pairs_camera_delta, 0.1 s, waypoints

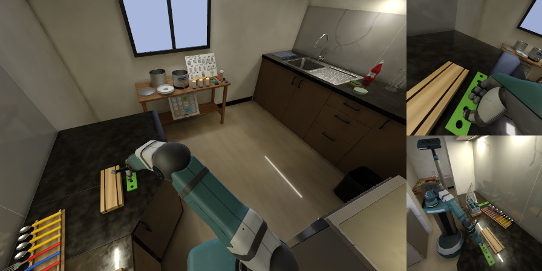R -405 225 859, -28 84 47, -38 -54 75, 23, tips 15 28 124, 24 66 125, 7 66 125. Base. Camera 820, 0 -72 -69

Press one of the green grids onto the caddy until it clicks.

position x=-20 y=-35 z=+22 rotation rx=-0.6 ry=-0.2 rz=+0.0 grip=-1 thumb thumb_x=+0 thumb_y=+0 thumb_z=+0 index index_x=+0 index_y=+0 index_z=+0 middle middle_x=+0 middle_y=+0 middle_z=+0 | base forward=-1 left=+0 turn_left=+0.0
